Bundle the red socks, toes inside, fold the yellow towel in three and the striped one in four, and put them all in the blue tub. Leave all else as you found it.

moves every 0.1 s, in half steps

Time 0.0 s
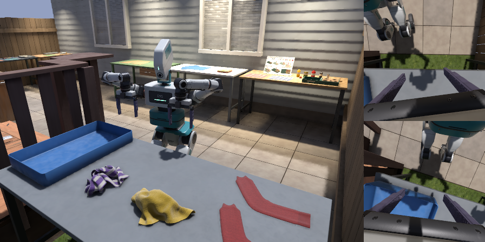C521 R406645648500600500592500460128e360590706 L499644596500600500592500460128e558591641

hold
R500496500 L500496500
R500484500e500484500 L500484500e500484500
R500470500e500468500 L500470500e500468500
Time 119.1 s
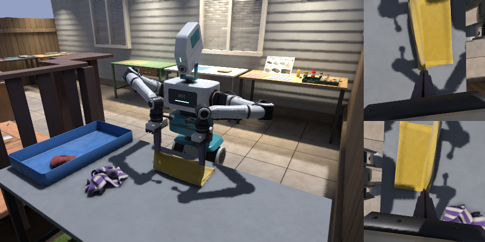C521 R470655538499600503448502415003e429566594 L526655503502600502552497585003e597593517

R535548574517500504500 L538548571513500488500
R534558569518500505500 L535558568513500488500
R531560564517500504500 L534562564512500489500
R529556558511500503500 L530556556510500491500
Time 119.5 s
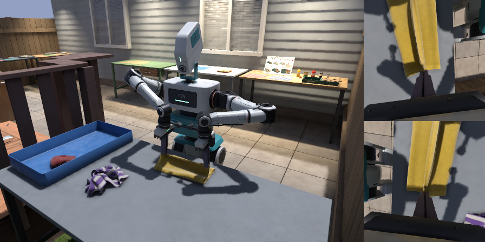C521 R477668553496599515448510416003e432567591 L534668518510599510552486584003e601597519

R526548549507500502500 L526548546
R521540538 L523540536
R516528526 L517528528
R511518517501500501513 L511518517500500497513
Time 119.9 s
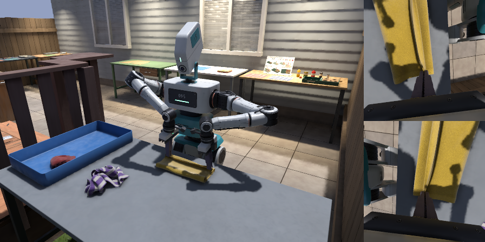C521 R482675560495599516448511416003e434570589 L538675525512599512552484584003e605600520

R504508507 L505508506
L501502501
R500500500 L500500500
R500500500500500500540 L500500500501500501540
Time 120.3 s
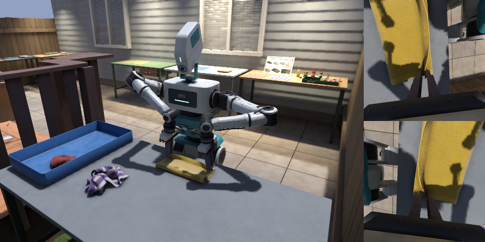C521 R482676561495598517447512416026e435570588 L539676526513598512551483584026e604600520

R501498501500500500540 L501498501500500500540
R504498504500500500521 L503498503500500500522
R507498510 L507498510
R511498517 L511498517
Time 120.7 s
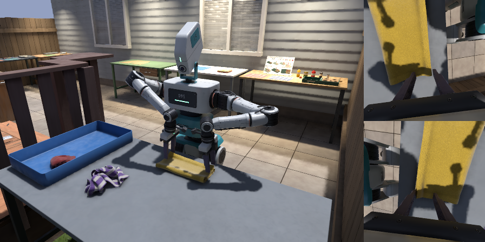C521 R483676563495598517447512416058e435570589 L540676528513598512551483584058e606600521

R517496525e510484505 L516498526
R520494531 L518494532
R521488535 L521488535
R520482533 L520482533
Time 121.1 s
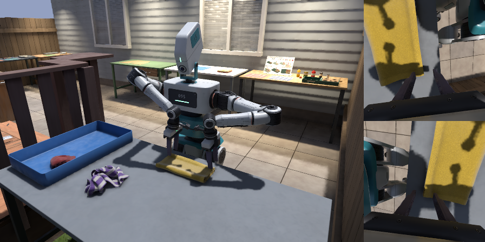C521 R487674569495598516447511416058e437566590 L544674535512599512551483584058e610600524

R512488519 L513488520
hold
R500500500
hold
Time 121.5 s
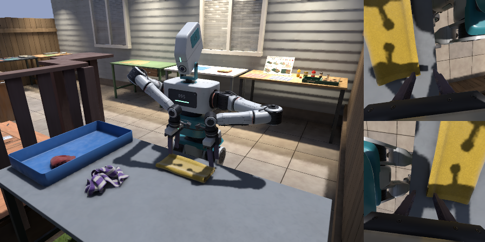C521 R488673571495598517447511416058e438565590 L545673536513598512551483584058e612600525

R500498500 L500498500
R500488500 L500486500e499488501
R499474499 L499472499
R496456493497500500500 L495456494499500501500
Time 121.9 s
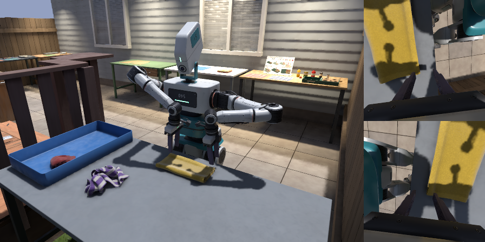C521 R488670571495598517447511416058e437563591 L545670536513598512551483584058e612598525

R491446481494500497504 L488446484496500504503
R481454455489500497500 L475454461491500508500
R469470431483500494506 L459472437488500514505
R460494412485500492500 L448496420490500512500
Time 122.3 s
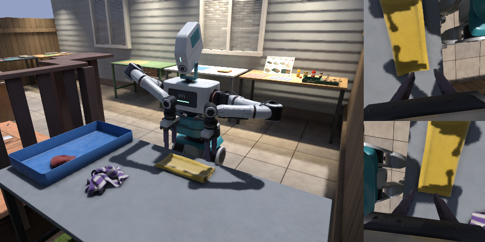C521 R483660559499600507448505415064e432560596 L538660525505600505552493585063e611596525

R456516405490500493500e481532491 L443514414494500508500
R457532406499500493500 L444532416501500501500e445498467
R463540415505500493500 L452540424506498497500
R473534438506500495500 L464534443506498497500
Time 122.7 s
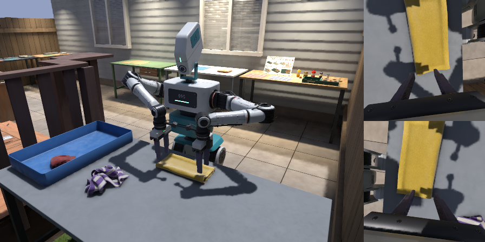C521 R474667540505600507448509415064e429571592 L527667508504600507551491585063e599596518

R483524461504498496500 L476524465504500496500
R494512481 L489512483
hold
R500500500
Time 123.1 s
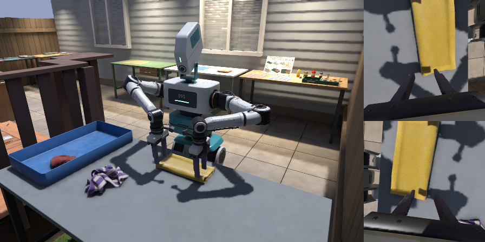C521 R473669536506599509449511415064e430576589 L525669505506599509551489585063e594597515

hold
R499502501 L499504501
R500520506 L500520506
R501540513 L502540511
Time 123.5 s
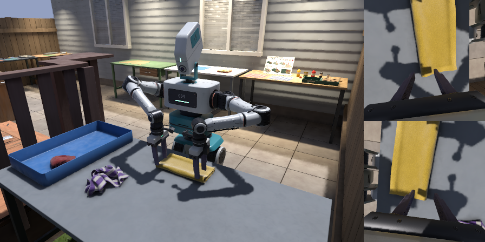C521 R473672537505599509449510415064e429577589 L525672506506599509551490585063e594598515

R501554513 L502554511
R501558510 L501558507
R500546506500502500500 L500546506
R500530503500502500469 L501530504501500501469
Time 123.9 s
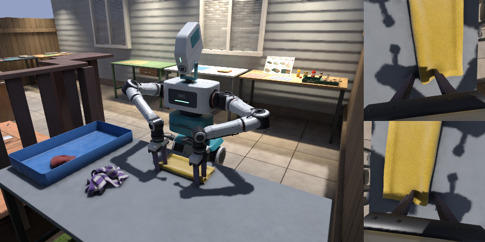C521 R473682539506599509448510415064e429582587 L525682507506599509551489585063e594602515

R507516513 L507516513
R513514523501500501460 L513512523500500500460
R518514532501500501460 L516512526499500501460
R519512529500498500460e504488502 L516514520497500503490
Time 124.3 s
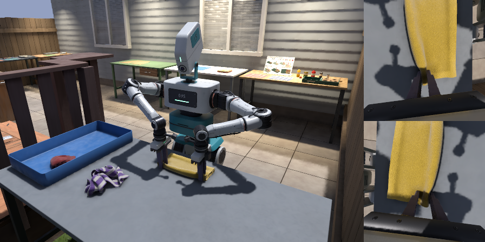C521 R476682544506599509448511415025e429581588 L527682512505599509552490585016e596602516

R508514514500500500490 L512516513499500501492
R500514503499500501491 L508516509501500499492
R500514503499500501492 L505514506503500497492
R501514504501500501490 L504514502501500499491
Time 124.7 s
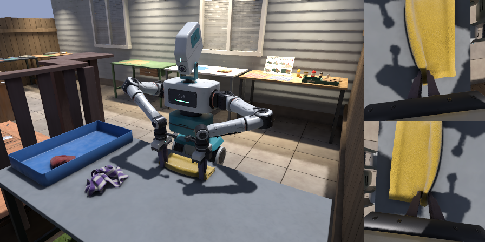C521 R477682545506599509448511415016e429579588 L528682513505599509552490585014e598602517

R501514504503500500490 L503516500500498500493
R496516498499500501494 L503516500500498500493
R497514500499500501492 L503514500500500500493
R497516500501500501492
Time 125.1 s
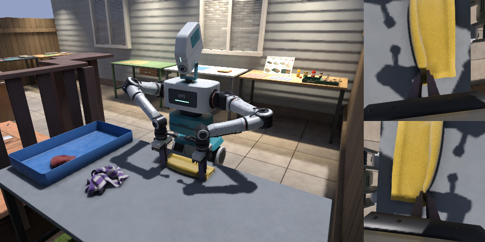C521 R477682545506599509448511415010e429579588 L528682513505600509552490585014e598602517

R496516498501500501495
R497516500499498501495
R497516500499498501495
R496516498
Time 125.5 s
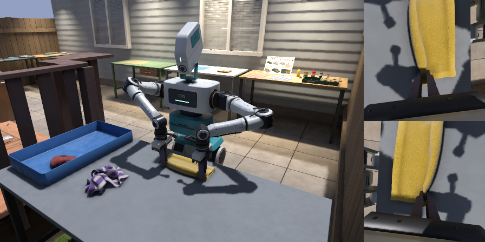C521 R477682545506599509449511415010e429579588 L528682513505600509552490585014e598602517

hold
hold
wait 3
R498502504497500503500 L507500505497500500500
R504484510491500502500 L511482512493500504500
